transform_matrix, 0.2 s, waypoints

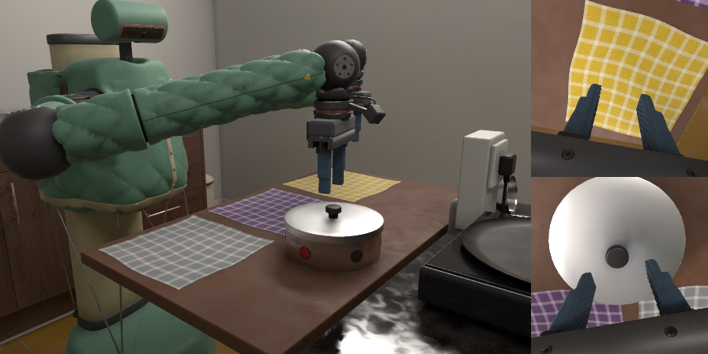R 855 -224 918, 0 0 -100, 5 -100 0, 55. L 720 170 931, 0 0 -100, -99 14 0, 40. Base. Camera 1189 -958 1146, -53 81 -26, 84 54 -2
right matrix: 0.999 0.049 0.001 0.855 0.049 -0.999 -0.002 -0.224 0.001 0.002 -1.000 0.918; gripper: 0.055
left matrix: -0.143 -0.990 -0.002 0.720 -0.990 0.143 -0.001 0.170 0.002 0.002 -1.000 0.931; gripper: 0.040
base: 0.000 0.000 0.000

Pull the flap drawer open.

right matrix: 0.984 0.179 0.001 0.842 0.179 -0.984 -0.002 -0.232 0.000 0.002 -1.000 0.934
left matrix: -0.143 -0.990 -0.002 0.720 -0.990 0.143 0.000 0.170 0.001 0.002 -1.000 0.931
